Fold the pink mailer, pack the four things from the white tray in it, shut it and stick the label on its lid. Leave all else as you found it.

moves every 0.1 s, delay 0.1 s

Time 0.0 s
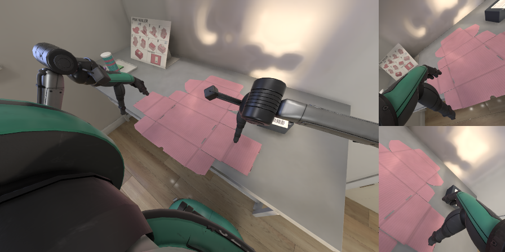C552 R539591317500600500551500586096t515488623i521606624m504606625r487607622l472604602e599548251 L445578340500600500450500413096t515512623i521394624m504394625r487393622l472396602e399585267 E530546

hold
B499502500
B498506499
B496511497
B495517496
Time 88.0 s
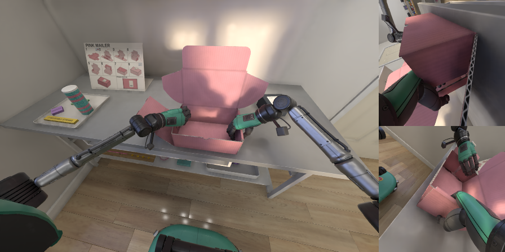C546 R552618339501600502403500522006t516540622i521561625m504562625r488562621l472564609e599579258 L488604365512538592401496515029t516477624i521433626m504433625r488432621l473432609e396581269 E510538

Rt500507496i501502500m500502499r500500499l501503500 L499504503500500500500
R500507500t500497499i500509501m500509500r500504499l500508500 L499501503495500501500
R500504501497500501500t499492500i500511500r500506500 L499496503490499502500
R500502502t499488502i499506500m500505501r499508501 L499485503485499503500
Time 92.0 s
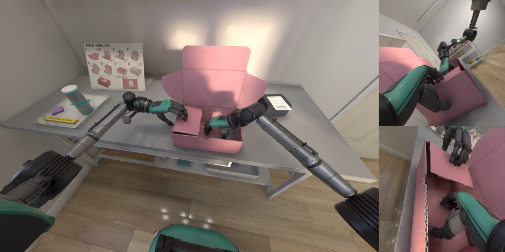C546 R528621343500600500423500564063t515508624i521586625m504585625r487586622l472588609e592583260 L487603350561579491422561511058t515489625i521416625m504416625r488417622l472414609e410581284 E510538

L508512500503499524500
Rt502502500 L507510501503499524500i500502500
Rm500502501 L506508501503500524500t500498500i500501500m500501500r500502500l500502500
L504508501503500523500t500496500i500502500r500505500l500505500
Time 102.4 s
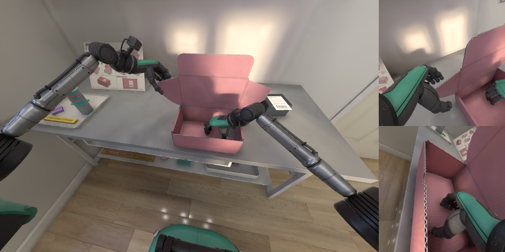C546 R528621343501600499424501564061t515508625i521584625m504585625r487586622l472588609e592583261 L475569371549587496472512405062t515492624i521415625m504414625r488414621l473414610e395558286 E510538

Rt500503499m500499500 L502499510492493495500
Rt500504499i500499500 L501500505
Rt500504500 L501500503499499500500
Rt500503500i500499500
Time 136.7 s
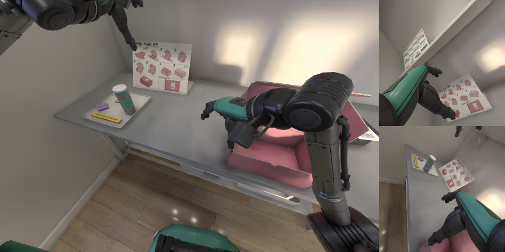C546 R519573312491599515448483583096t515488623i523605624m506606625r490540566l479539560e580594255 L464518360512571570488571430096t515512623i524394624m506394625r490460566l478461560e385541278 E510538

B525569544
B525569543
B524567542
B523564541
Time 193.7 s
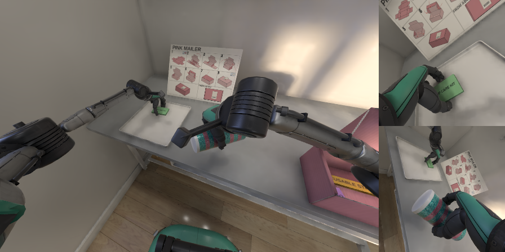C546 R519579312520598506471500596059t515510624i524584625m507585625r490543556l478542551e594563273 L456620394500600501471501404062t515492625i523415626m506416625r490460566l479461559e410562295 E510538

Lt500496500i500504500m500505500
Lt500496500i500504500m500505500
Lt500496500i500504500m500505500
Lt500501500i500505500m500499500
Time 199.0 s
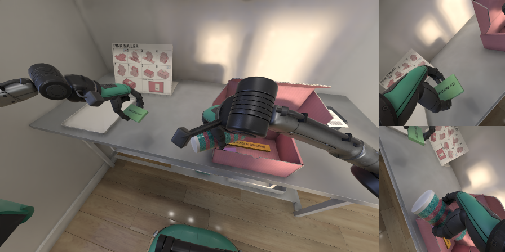C546 R519579312520598506471500596059t515510624i524584625m506585625r490543556l478542551e591563275 L448578341509599515448517416050t516488624i524423625m506423625r490457556l478458551e370533251 E510538

B487452487
B488457488
B489462490
Lt500484498i499507499m500507498 B491468491
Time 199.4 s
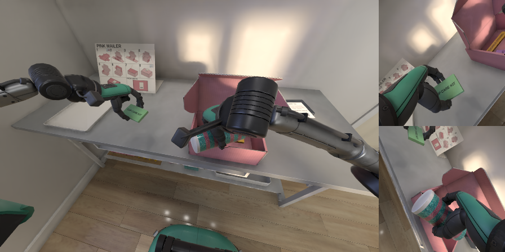C546 R519579312520598506471500596059t515510624i524584625m506585625r490543556l478542551e592563274 L448578341509599515448517416050t516488624i524423625m506423625r490457556l478458551e371533251 E510538

B493474493
Rt502523497i499488499 B495481494
B497488496
hold
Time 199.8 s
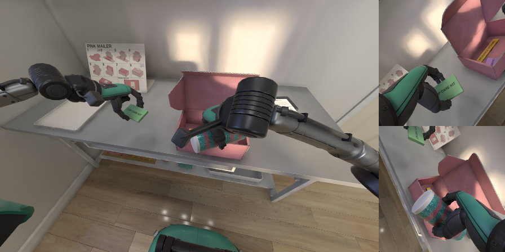C546 R519579312520598506471500596059t515510624i524584625m506585625r490543556l478542551e593563273 L448578341509598515448517416050t515488624i523423625m506423625r490457556l478458551e372533251 E510538

hold
hold
R517499500 L523500492499510502500
R538499500 L550500484499520504500
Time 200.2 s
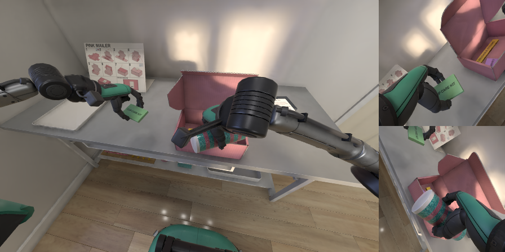C546 R519579312520598506471500596059t515510624i524584625m506585625r490543556l478542551e595563273 L448579341509599514447517417050t515488624i523423625m506423625r490457556l478458551e374533250 E510538

R548499500 L564500480499526505500
R547499500 L563501480499526505500
R545499500 L560502482499525504500
R544499501 L560502486498523504500e533526551
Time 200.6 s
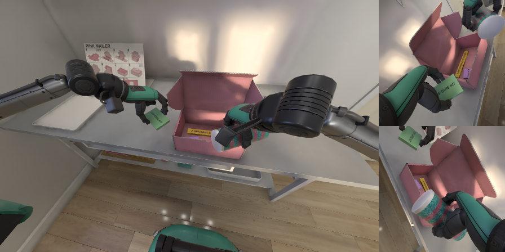C546 R538579312520598506471500596059t515510624i524584625m506585625r490543556l478542551e608562260 L473579332507599510420511441050t515488624i523423625m506423625r490457556l478458551e378543265 E510538

R545499501 L561503492498521504500
R546499500 L562505497499519504500
R546500500 L562508502499517503500
R545499500 L562507507500515502500
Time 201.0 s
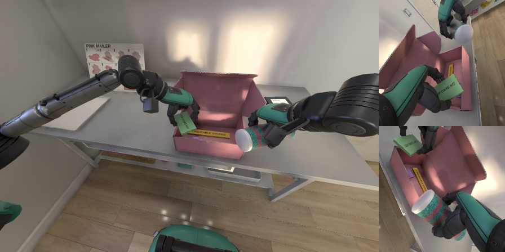C546 R557579312520598507470500596059t515510624i524584625m506585625r490543556l478542551e620556242 L498581330503600507406505467050t515488624i523423625m506423625r490457556l478458551e394553287 E510538

R545499501 L562508509500514502500
R544499500 L560509509500514502500t499484498e558503529
R540499500 L554515507500512501500e552502521
R533499500500501501500 L545522506500510501500
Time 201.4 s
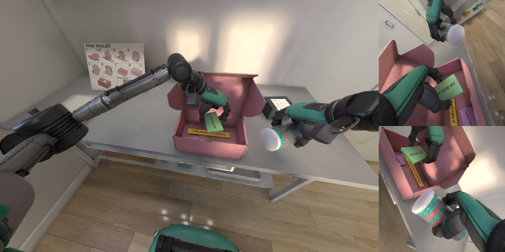C546 R575579312520598506470500596059t515510624i524584625m506585625r490543556l478542551e626546224 L523585333501600505401501487050t514488624i523423625m506423625r490457556l478458551e419557301 E510538

R523499500 L531533503500507501500
R514499500500500500500 L518542501500504500500
R506499500 L507548499
R501498500 L501549498501500499500
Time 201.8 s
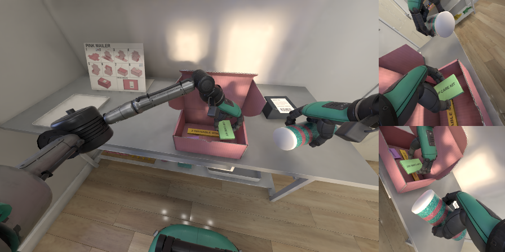C546 R584579312520598506471500596059t515510624i524584625m506585625r490543556l478542551e627539215 L535599334499600504400499496050t514488624i523423625m506423625r490457556l478458551e433561304 E510538

L498543497t502484498m500508498
L498536497
L499526499e499507496
L500520499t501488499i500506499m500506499
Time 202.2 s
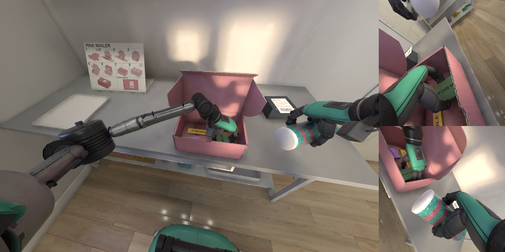C546 R584579312520598506471500596059t515510624i524584625m506585625r490543556l478542551e627539215 L535616333500600505400500496050t514488624i523423625m506423625r490457556l478458551e433569301 E510538

L499510500t500496500i500502500m500502500
Lt499500500i500499500m500499500
L499505500t500501500i500498500m500498500
Lt500501500i500498500m500498500
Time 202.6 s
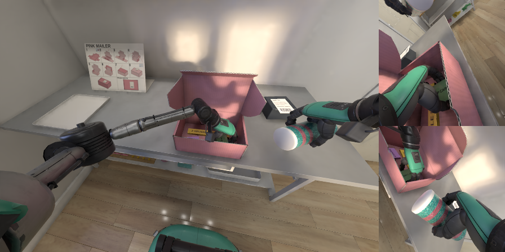C546 R584579312520598506471500596059t515510624i524584625m506585625r490543556l478542551e627539215 L535620333501600505400501496053t514490624i524422625m506422625r490457556l478458551e433570301 E510538

Lt500502500i500497500m500497500
Lt500505500i500492500m500493500r500501501l500501501
Lt501510500i500484500m500488500r500503503
Lt501508500i500481500m500489500r500502506l501502505
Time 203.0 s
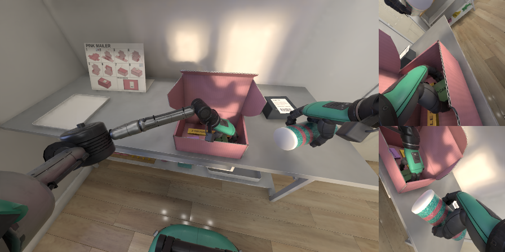C546 R584579312520598506471500596059t515510624i524584625m506585625r490543556l478542551e627539215 L535620333501600505400501496060t514493624i523419625m506416625r490458557l478459551e433570300 E510538

Lt501504500i500483499l501501504
L500501499500500501500i500489499r500500503
Li500497500r500500502l501501503
Li500505501m500498501r500500502
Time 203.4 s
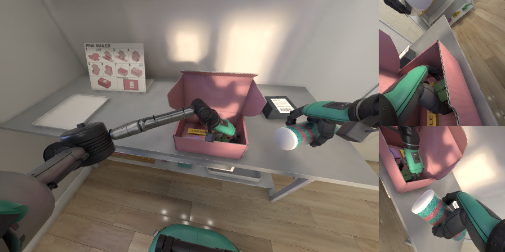C546 R584579312520598506471500596059t515510624i524584625m506585625r490543556l478542551e627539215 L535620333500600505400501496080t515499624i524399624m506408625r490460562l479460555e433570300 E510538

Li500508501r500500502l500501503
Lr500500502
Li500504500r500500502
Ll500499501
R498499500 L499498500i500503500m500497501
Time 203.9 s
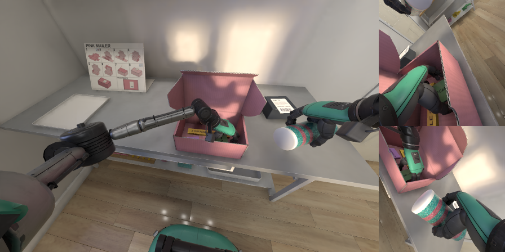C546 R584579312520598506471500596059t515510624i524584625m506585625r490543556l478542551e627539215 L535620333500600505400501496077t515499624i523406625m506408625r490460565l479462559e433570300 E510538

R488499501500503500500 L499483500
R476499502500506500500 L500466499
R469499503500507500500e497522531 L500452498i500499500m500501499
R468500503500507500500 L497447496500500499500
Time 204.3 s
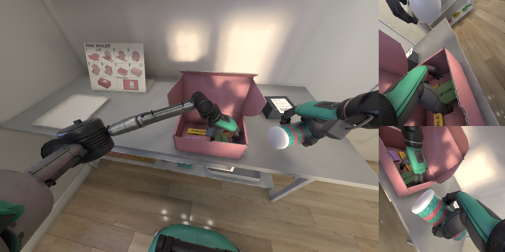C546 R576579313520598505477500597059t515510624i524584625m506585625r490543556l478542551e627545223 L535608332500600505400500496077t515499624i523408625m506406626r490460566l478461559e432566302 E510538

R469499503500507499500 L488447495500497498500
R471500502500506499500 L481455494500495497500
R481499501 L485472496500497497500e487504496
R492499500500501500500 Le503521493
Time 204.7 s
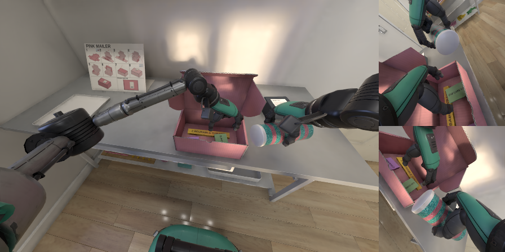C546 R566580314521598503485500599059t515510624i524584625m506585625r490543556l478542551e624552234 L530591331503600506400504492077t515499624i523408625m506407625r490460566l478461559e427561303 E510538

Le514531490
Le518531488
L500501499e520531487
Le522529486
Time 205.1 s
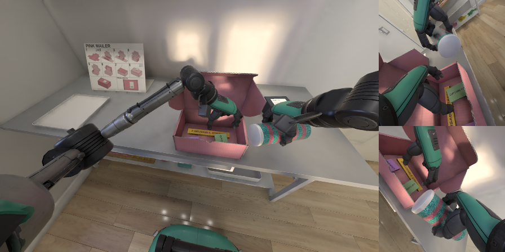C546 R565579314521598503485500599059t515510624i524584625m506585625r490543556l478542551e623553237 L529590331504600506400505492077t515499624i523407625m506407625r490460566l478461559e430572299 E510538

R493499500500502500500 L487496497500497498500t500505500i500495500m500495500e506525484
R482499501500505500500 L466486496501492493500t500506500i500494500m500494500e476518480
R472500502500506500500 L446480495502487489500i500495500e451514474
R468499503500507499500 L436480494502485487500e441510465
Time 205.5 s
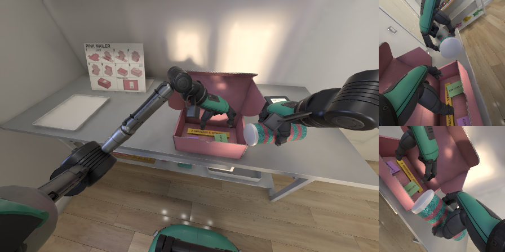C546 R560580315520598502490500599059t515510624i524584625m506585625r490543556l478542551e620555241 L520586330510599507402511484087t515504624i524402625m506402625r490460566l478461559e430582292 E510538

R469499505500507499500 L434483493501484487500e439507457
R471500507500506500500 L435483494502484487500e441502449
R474501511500505500500 L435485497502487486500e447500443
R476501515500505500500 L435487501503491484500e454496439
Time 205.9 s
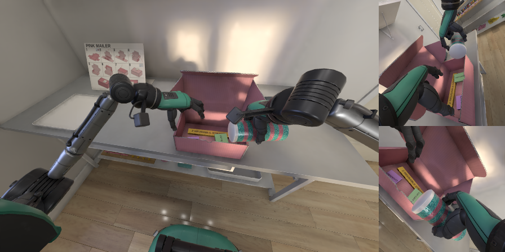C546 R548580317521598500499500600059t515510624i524584625m506585625r490543556l478542551e612561256 L494579328527595515412530464089t515505624i524401625m506401625r490460566l478461559e406586274 E510538

R477502519500505500500 L435490507505496483500e475506443
R478502521500504500500 L435492514507500482500e497516454
R479502522500504500500 L442494521506504481500e512519475
R479502522501504500500 L455493527505506479500
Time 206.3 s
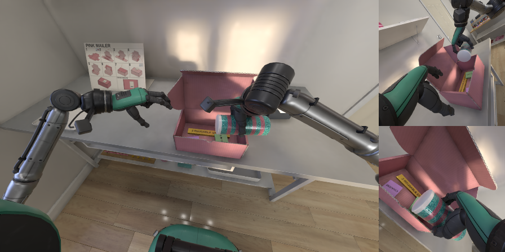C546 R539581325521598498506500600059t515510624i524584625m506585625r490543556l478542551e602563267 L468575332548585523424553463089t515505624i524401625m506401625r490460566l478461559e395588251 E510538

R479502521501504500500 L475490535502507477500
R479503521500504500500t500523497i498488499m501489498 L496488542497508475500
R479502522500505500500 L516486548493509474500
R479503522500504500500 L528485551491510474500
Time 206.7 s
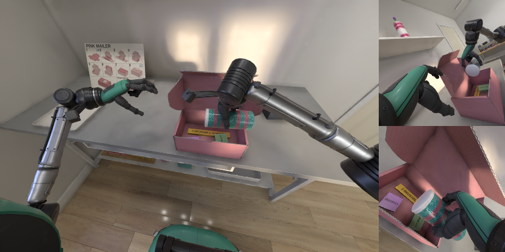C546 R530583334521598497512501599059t515510624i523584625m507585625r490543556l478542551e591563275 L461570347576563516443576470089t515505624i524401625m506401625r490460566l478461559e404593258 E510538

R481506520501504500500 L532485549490509476500
R483514516501503500500 L531486542491508479500
R487526510501502500500 L524490531494505484500
R491538504501502500500e495513497 L516493519496503490500
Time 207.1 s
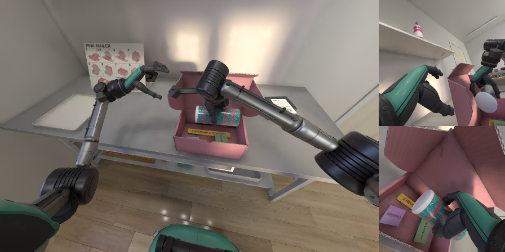C546 R522588342521598496517500598059t514510624i523584625m507585625r490543556l478542551e581563281 L474563365593536498465587465089t515505624i524401625m506401625r490460566l478461559e420590280 E510538

R495543499e500515494 L508496509498501494500
R497542496e502516492 L503498503499500498500
R499535496
R500526497
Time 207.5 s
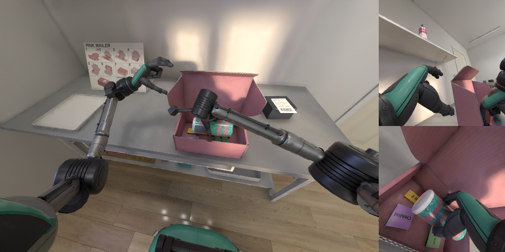C546 R520605342521598496519500598059t514510624i523584625m507585625r490543556l478542551e579568279 L477562369595529495471588463089t515505624i524401625m506401625r490460566l478461559e426588285 E510538

R500516499t501512499i499494500m500494499
R500507500t500501500i500500501m500499500
Rt500499500i500501500m500501500
Rt500499500i500501500m500502500
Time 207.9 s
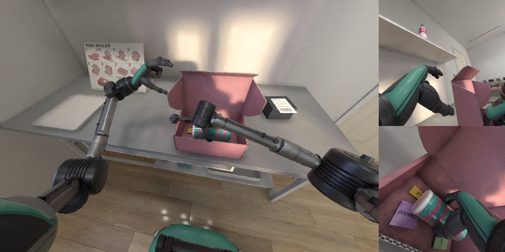C546 R520611342521598496519500598062t515509624i523585626m507586625r490543556l478542551e579572277 L477562369595530495471588463089t515505624i524401625m506401625r490460566l478461559e426588285 E510538

Rt500499500i500502499m500502500
Rt500498500i500503500m500503500
Rt500491500i500508500m500508500r500500503l500498503
Rm499507500r500499504l500499503
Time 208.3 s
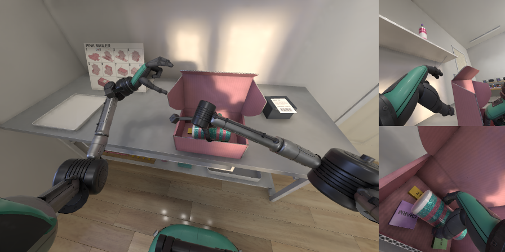C546 R521611342521598496519499598070t515505624i524590625m507590625r490542556l478542551e579572277 L477562369595530495471588463089t515505624i524401625m506401625r490460566l478461559e426588285 E510538

Rt500494500m499504500r500498507l501498506
R500500499l501499503
Rr500500504
Rr500500502l500500502
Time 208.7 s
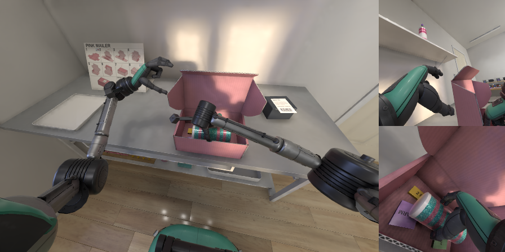C546 R521611341521598496519499598080t515499624i524594625m506594625r490541563l478540556e579572277 L477562369595530495471588463089t515505624i524401625m506401625r490460566l478461559e426588285 E510538

Rr500500502
hold
Rr500500502l501500501
Rl501500501
hold
Rl500499501 L501499499
hold
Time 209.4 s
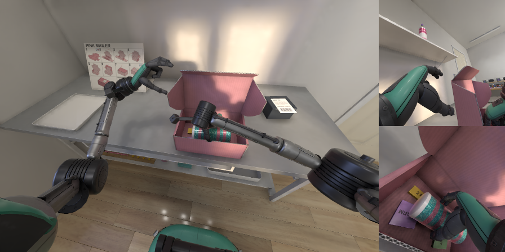C546 R521611341521598496519500598081t515499624i524594625m506594625r490541566l479540559e579572277 L477562369595530495471588463089t515505624i524401625m506401625r490460566l478461559e426588285 E510538

hold
L500500500
hold
R500497500
R500483499
R500468498
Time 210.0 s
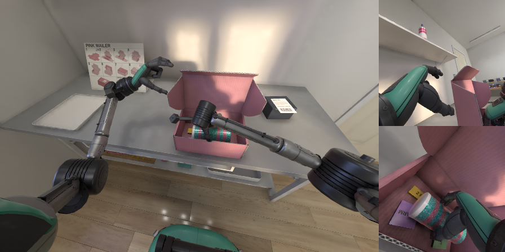C546 R521608341521598496519500598080t515499624i524594625m506594625r490541566l478539560e579571277 L477562369595530495471588463089t515505624i524401625m506401625r490460566l478461559e426588285 E510538

R503459495500497501500
R505461492501495502500
R504475493e504503496
R501490497e491520493
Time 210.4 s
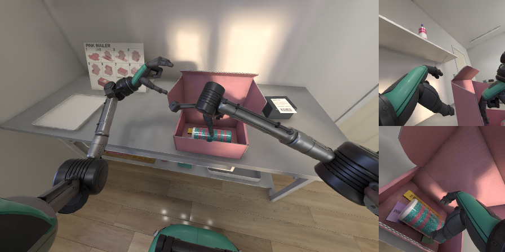C546 R522594339519598499515498599080t515499624i523594625m506594625r490541566l478539560e582568278 L477562369595530495471588463089t515505624i524401625m506401625r490460566l478461559e426588285 E510538

R499498500e482530490
Re479531488
Re478529487
R501500499501500500500t500499500i500502500m500502500e477527486
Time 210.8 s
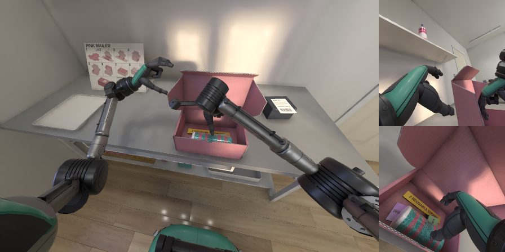C546 R522594339519598498514499599080t515499624i523594625m506594625r490541566l478539560e576577274 L477562369595530495471588463089t515505624i524401625m506401625r490460566l478461559e426588285 E510538

R508492492503495502500t500496500i500505500m500505500
R517481483505487504500
R528477475508479507500
R534481471509474509500
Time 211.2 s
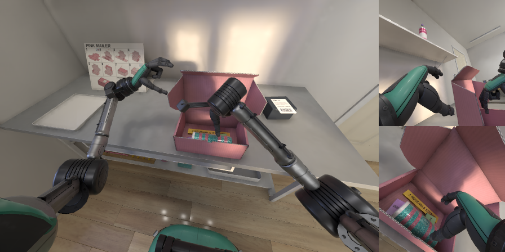C546 R526589335515599505502494600089t515495624i524599625m506599625r490541566l478539560e576585268 L477562369595530495471588463089t515505624i524401625m506401625r490460566l478461559e426588285 E510538

R537484469510472510500
R537485469510472510500
R538486470510472510500
R539487471510473510500
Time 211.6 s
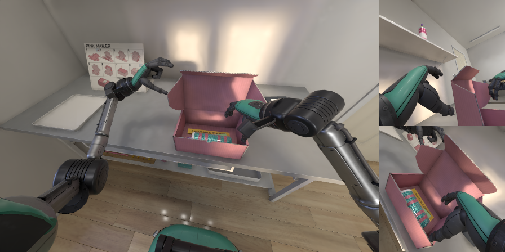C546 R540582323496597522465478591089t515495624i524599625m506599625r490541566l478539560e599588246 L477562369595530495471588463089t515505624i524401625m506401625r490460566l478461559e426588285 E510538

R543488475512476511500e531483425
R549489481513480512500e511493434
R556491488514486512500e491509449
R561493494514490513500e478520467
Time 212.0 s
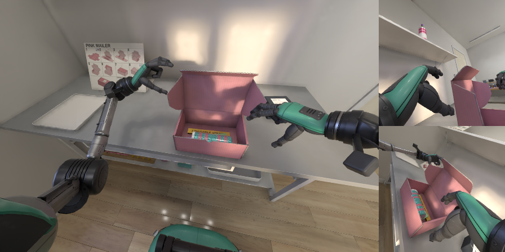C546 R557576314473590534443457570089t515495624i524599625m506599625r490541566l478539560e612582216 L477561369595530495471588463089t515505624i524401625m506401625r490460566l478461559e426588285 E510538

R557495503513492516500e477522491
R548494513511493518500
R531492527507493521500
R513489540504492524500
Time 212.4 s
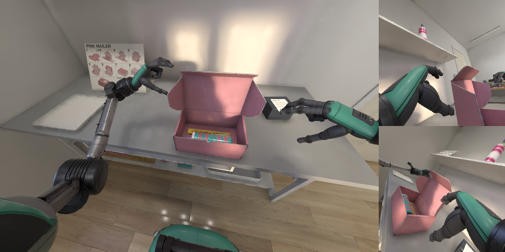C546 R578573317450574545449433554089t515495624i524599625m506599625r490541566l478539560e604590210 L477562369595530495471588463089t515505624i524401625m506401625r490460566l478461559e426588285 E510538

R499486551502491526500
R491485557501490526500
R488486554500491524500
R487487548499492522500
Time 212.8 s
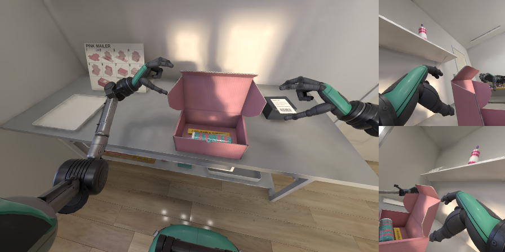C546 R577567338421549537470416546089t515495624i524599625m506599625r490541566l478539560e599592234 L477562369595530495471588463089t515505624i524401625m506401625r490460566l478461559e426588285 E510538

R490490536499495517500
R493494523500497511500
R496498511500499505500
hold
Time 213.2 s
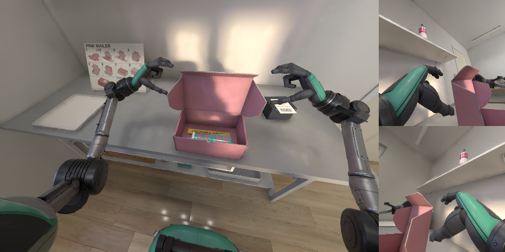C546 R573563350410530531486412545089t515495624i524599625m506599625r490541566l478539560e592589252 L477562369595530495471588463089t515505624i524401625m506401625r490460566l478461559e426588285 E510538

R500499500
hold
hold
R500500500
R502502493500501497500t500504500i500496500m500496500
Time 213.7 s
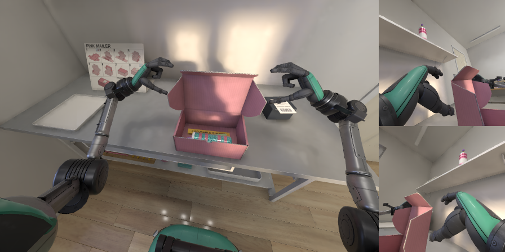C546 R573563351410530531486412545089t515495624i524599625m506599625r490541566l478539560e591589253 L477562369595530495471588463089t515505624i524401625m506401625r490460566l478461559e426588285 E510538

R508508473501504486500t500509500i500491500m500491500
R514514453501506475500t500511500i500488500m500488500
R515517444501507470500t500511500i500489500m500488500e531502437
R511517445500507470500t500511500i500489500m500488500
